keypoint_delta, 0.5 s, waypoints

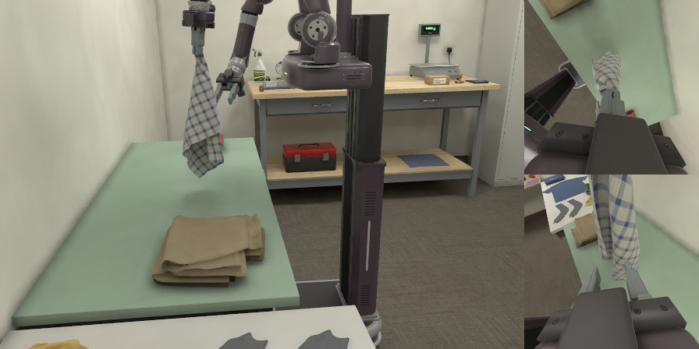R -149 283 1694, -25 53 -81, -96 -2 28, 46. L -213 101 1565, -10 100 1, -85 -9 51, 3. Base. Camera 759, -1 32 95, 100 2 0

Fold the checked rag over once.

R505513475498499500506499496 L500500500504500498496499502 B500500500
